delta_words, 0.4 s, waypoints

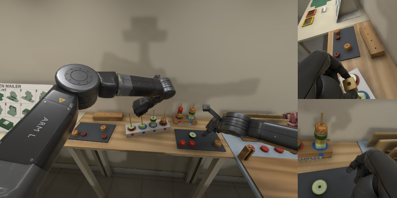R 297 457 409, -27 94 22, 63 0 77, 38, tips 15 11 125, 15 82 126, 6 44 74, -10 40 66, -22 39 59. L -46 392 484, -4 94 34, 99 0 12, 11, tips 15 -27 124, 16 -62 126, 7 -44 68, -10 -41 61, -22 -40 55. Base. Camera 548, 0 54 84, 100 0 0

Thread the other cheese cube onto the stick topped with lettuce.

R right 0 tipaway 0 open 1t500500500m500500500r500500500l501500499 L right 2 down 75 away 5 close 11t501495499i500505499m500500500r500500500l500500500 B500500500
